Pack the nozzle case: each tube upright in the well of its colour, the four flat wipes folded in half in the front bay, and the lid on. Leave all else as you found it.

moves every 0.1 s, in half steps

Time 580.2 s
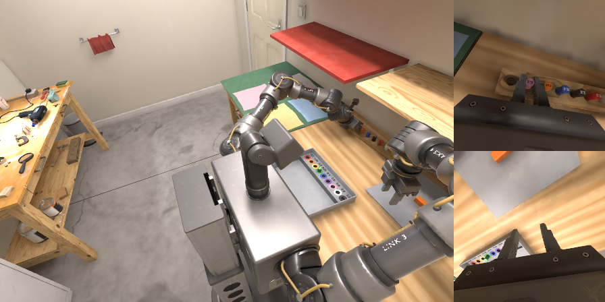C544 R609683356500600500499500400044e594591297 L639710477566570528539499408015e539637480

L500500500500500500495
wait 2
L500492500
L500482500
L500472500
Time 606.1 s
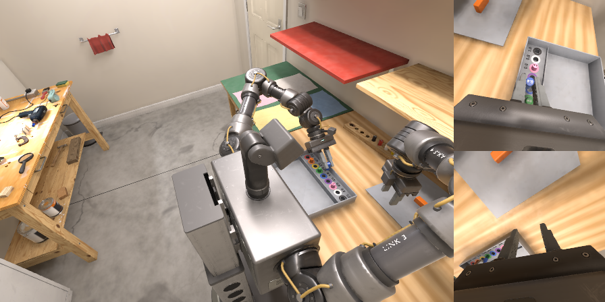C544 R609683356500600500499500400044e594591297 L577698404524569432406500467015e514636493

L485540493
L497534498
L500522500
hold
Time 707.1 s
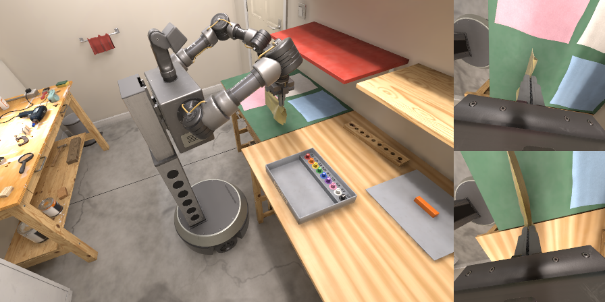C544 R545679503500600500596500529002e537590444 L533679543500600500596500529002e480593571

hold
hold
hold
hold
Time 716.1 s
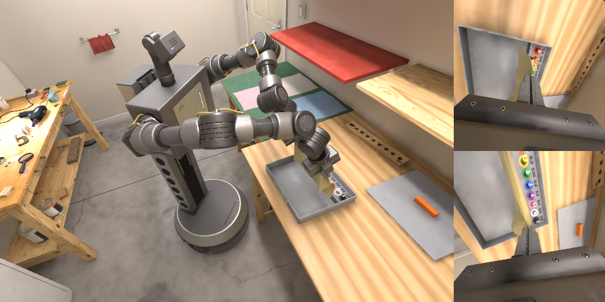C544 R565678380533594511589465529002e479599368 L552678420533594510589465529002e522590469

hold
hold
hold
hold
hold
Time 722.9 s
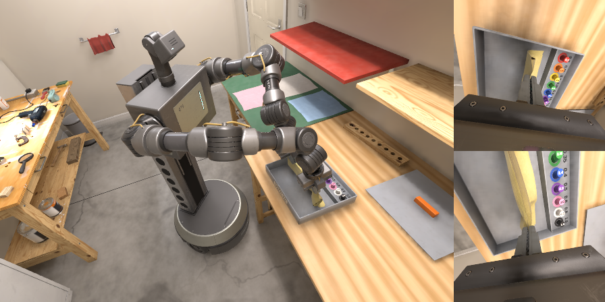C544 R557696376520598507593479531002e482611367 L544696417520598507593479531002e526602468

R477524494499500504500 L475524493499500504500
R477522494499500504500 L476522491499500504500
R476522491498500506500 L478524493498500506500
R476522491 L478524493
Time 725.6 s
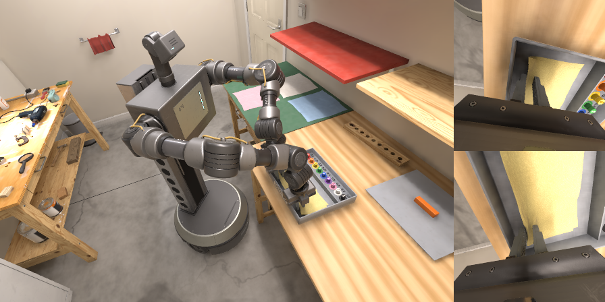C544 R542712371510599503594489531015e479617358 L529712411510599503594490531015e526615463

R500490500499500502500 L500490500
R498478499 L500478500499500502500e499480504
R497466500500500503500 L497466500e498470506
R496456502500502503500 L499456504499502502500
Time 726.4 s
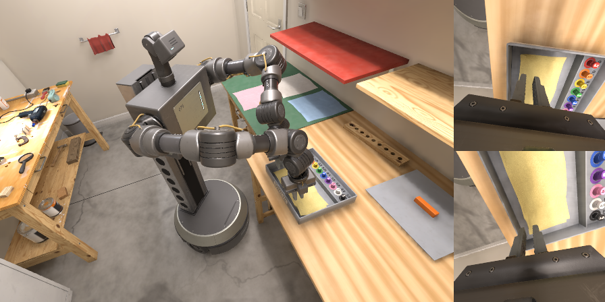C544 R539698374506600501598494519015e478608360 L531698415505600501598495520015e529604470

R480476528499530504500 L524476534499530504500
R478484531499530504500 L524484534500530503500
R475488531500532503500 L524488534500530503500
R475492534500532503500 L521492535500532503500e511480532
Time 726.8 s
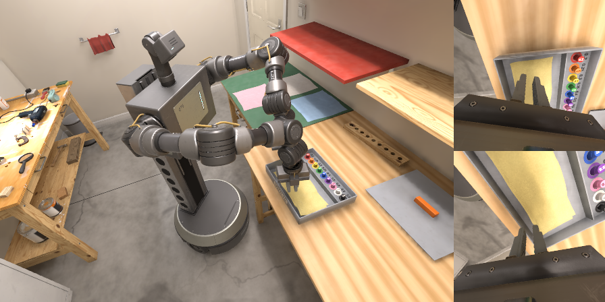C544 R534694380504600500600496496015e477605360 L536694423503600500600497497015e533600479

R475494534500530503500 L519494533502532501500
R476492537500530503500 L521492532502532501500
R475492538502530501500e499490504 L520492529500530503500
R476492543502532501500e499486507 L523492529500530503500
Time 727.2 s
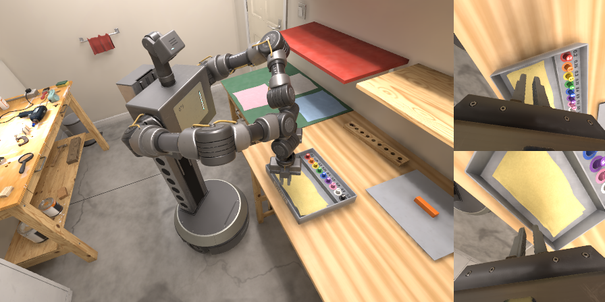C544 R529693388502600500597498474015e477604360 L541693429501600500597499474015e534596485

R476492543500532503500e503492510 L520492526500530500500
R476492543500532503500e504492511 L520492526500532500500
R478494544502530501500e503488512 L519494525502532501500
R480494541502528501500e503484515 L518492522502528501500
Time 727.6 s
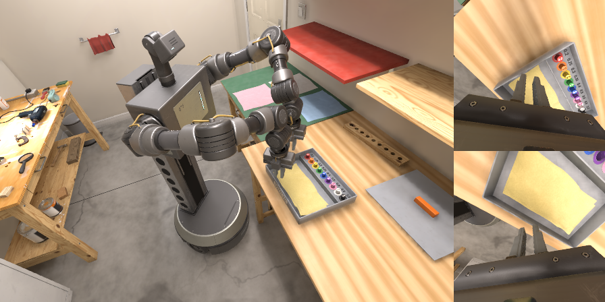C544 R525691397501600500588499453015e477602362 L545692435500600500588500452015e535594490

R483494535502524501500 L513494518502522501500
R489494524502516501500 L508496512500516500500
R493498515500510500500 L505498507500510500500
R495500509500506500500 L505498504500506500500
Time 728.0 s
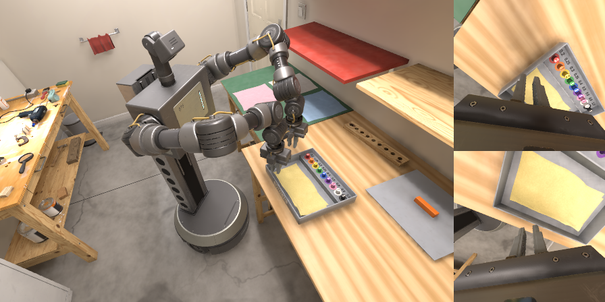C544 R522691402501600500582499443015e478601364 L547691437500600500582500443015e536592492

hold
hold
hold
B500500502
B500500507
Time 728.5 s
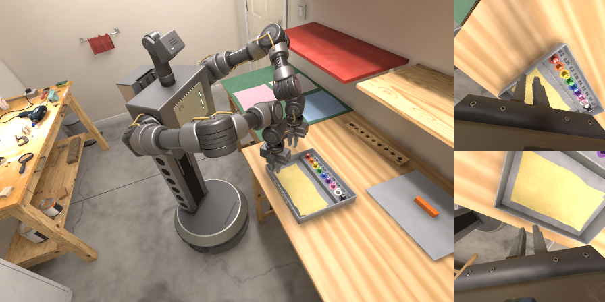C544 R522691403501600500582500443015e478601364 L547691437500600500582500443015e536592492

B500500516
B500500525
L500500503 B500500534
R502500504 B500500542
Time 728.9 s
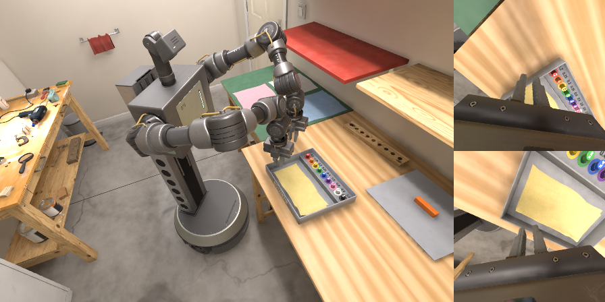C544 R527691410501600500586500448015e485601369 L549691446500600500586500449015e534592501

L500500503 B500500550
B500500555
B500500561
L499500502 B500500567
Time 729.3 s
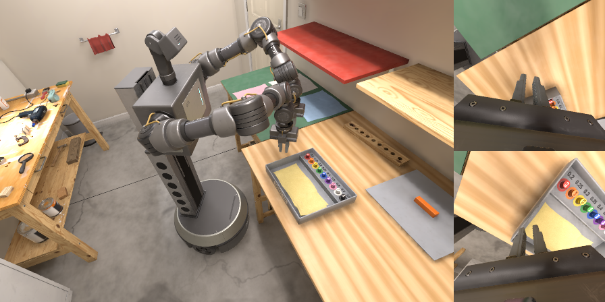C544 R537691433500600500594500465015e501601383 L551691473500600500594500466015e528592521

B500500572
B500500576
R500498503 L499498502 B500500579
L499498502 B500500581
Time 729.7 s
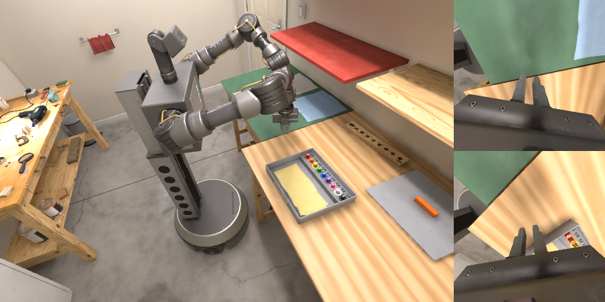C544 R542691464500600500599500488015e519601406 L547691506500600500599500488015e514592546

B500500582
B500500583
B500500582
B500500581
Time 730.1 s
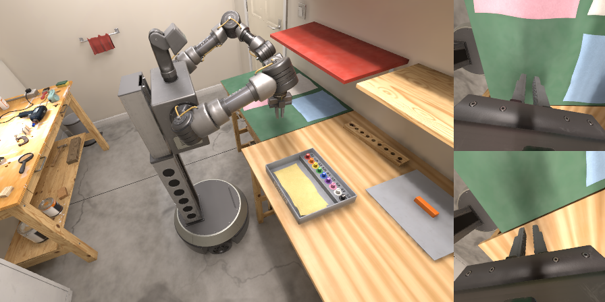C544 R540690497500600500599500513015e532601435 L535691539500600500599500513015e493592569

B500500580
B500500577
R498500499 B500500573
B500500567
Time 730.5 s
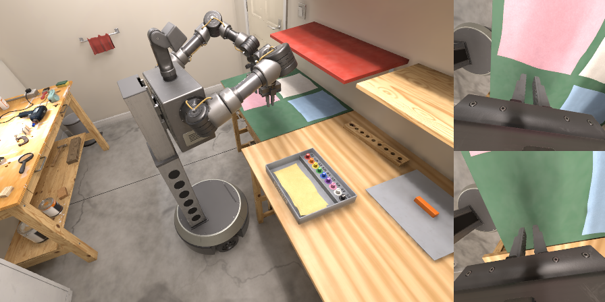C544 R531691525500600500594500535015e537601464 L517691565500600500594500535015e468592586

B500500561
B500500555
B500500548
R501500498 L501500498 B500500541
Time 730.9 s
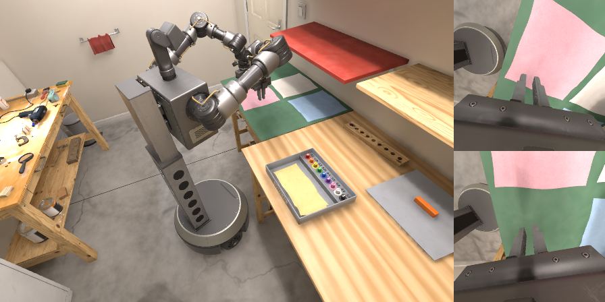C544 R523691542500600500588500548015e537601485 L502691579500600500588500548015e448592594

B500500534
B500500526
R501498498 L501500498 B500500516
R501498496 L502500497 B500500508
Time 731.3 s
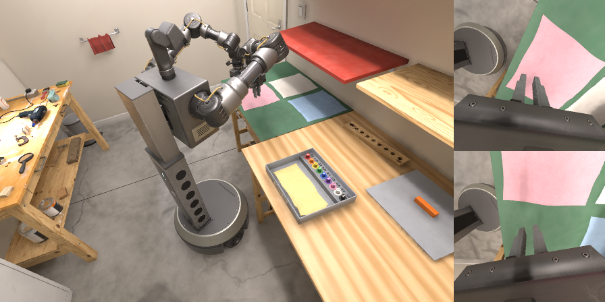C544 R517690551500600500584500555015e536601495 L493691587500600500583500555015e438592596

hold
hold
hold
hold
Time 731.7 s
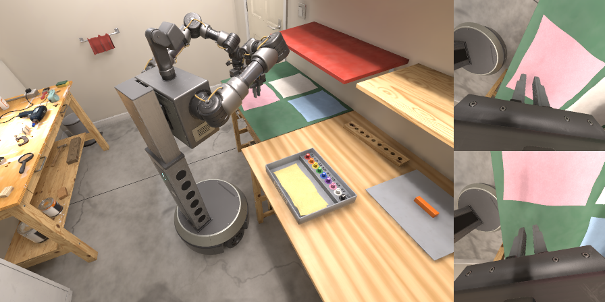C544 R517690551500600501583500555015e536601496 L494691586500600500583500555015e438592596

R501504506500502500525 L503504505500502500525
R503508510500504500500 L508508512500504500500
R506518518500508500500 L516518525500508500500
R509526527500512500500 L524526537500512500500e515532504
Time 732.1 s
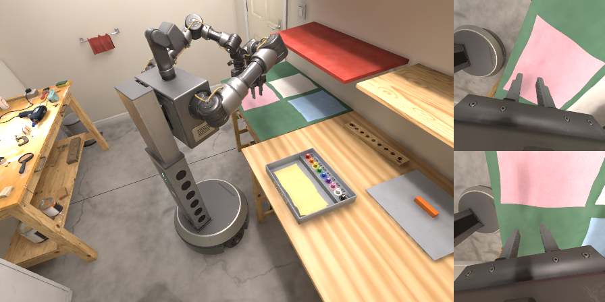C544 R518693553500600501586500551040e535603497 L496693590500600500586500552036e440594596

R510534536500514500500 L531534548500514500500e518548507
R510538542500516500500 L533538555500516500500e522558505
R512540543500518500500 L535538553500518500500e525556497
R512538543501518498500 L536538554501518498500e529558492
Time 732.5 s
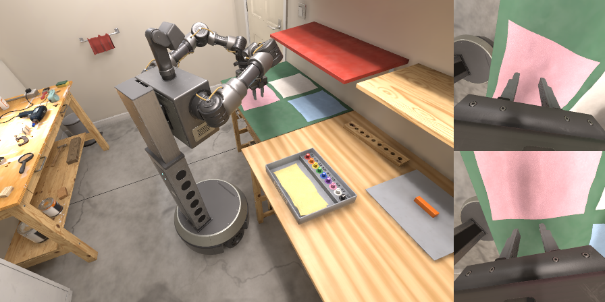C544 R520700561500600500591500542040e531610504 L502700600500600499591501542040e445605596

R512538543501518498500 L536538551501518498500e534566486
R510538542500516500500 L533540552501516498500e535562479
R508538535500514500500 L526540541500514500500e535556472
R507538523501510498500 L520538529503510500500e529556477
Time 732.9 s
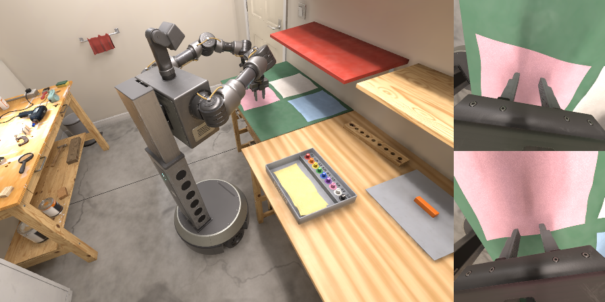C544 R522709570500600500595500530040e524618512 L509710611500600499595501530040e452618592

R506534512 L512534514
R502530504500502500500 L506530505501502498500
R500522503 L503522502
R499514502 L502514501500500500500e506524492
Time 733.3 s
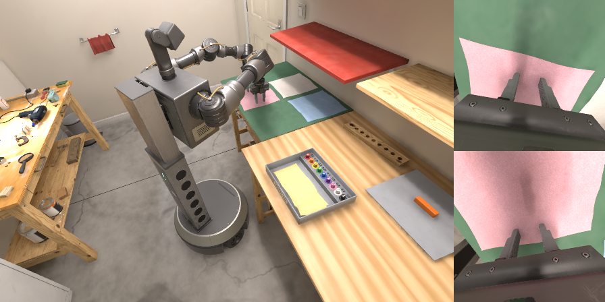C544 R523715572500600500596500528040e522623514 L511716612500600500596500528040e455626590

Le503516492
hold
hold
R500500500
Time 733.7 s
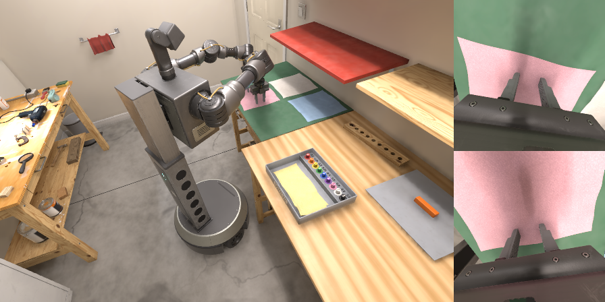C544 R523716571500600500596500528040e522624514 L511716612500600500596500529040e455628589

hold
hold
L500502500
R500502500
R500504500 L500504500
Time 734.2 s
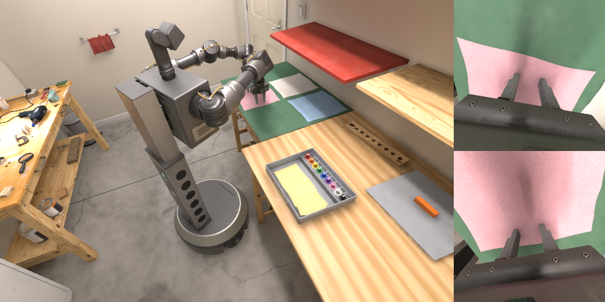C544 R523716572500600500596500528040e522624514 L511716612500600500596500529040e455628589

R500504500 L500504500
R500504500 L500506500
R500504500
R500504500 L500506500
